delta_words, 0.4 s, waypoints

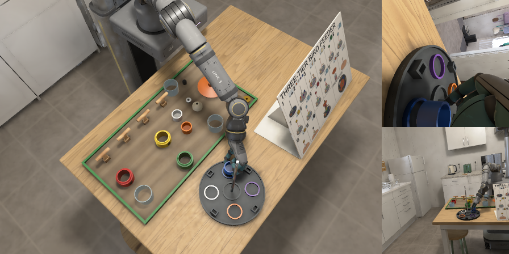R 69 951 349, -44 87 -24, 48 0 -87, 22, tips 13 16 104, 13 63 105, 5 38 53. Base. Camera 1001, -6 88 47, 100 7 0

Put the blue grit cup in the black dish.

R left 1 down 14 near 1 tipaway 0 close 14t500508499i501492499m500500501 B500500500
